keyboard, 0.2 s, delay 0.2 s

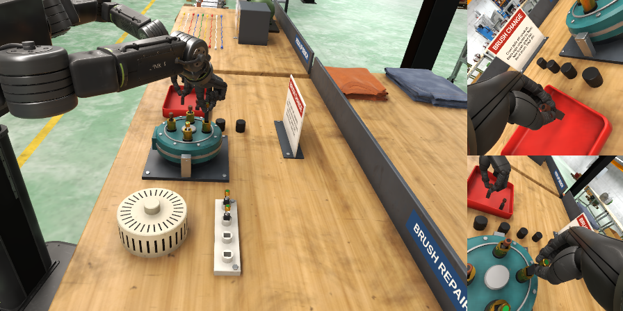R -41 396 797, -1 100 6, 53 -5 85, 3, tips 13 31 104, 20 48 105, 5 46 105, -8 34 51, -18 34 47. L -135 478 1052, 5 100 -2, -93 5 35, 2, tips 13 -31 104, 20 -46 105, 5 -46 105, -8 -35 51, -18 -34 47. Base. Camera 1435, 4 56 83, 100 -7 0

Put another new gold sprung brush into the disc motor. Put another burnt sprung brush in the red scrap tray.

R> f4 x2 L> f5 x2
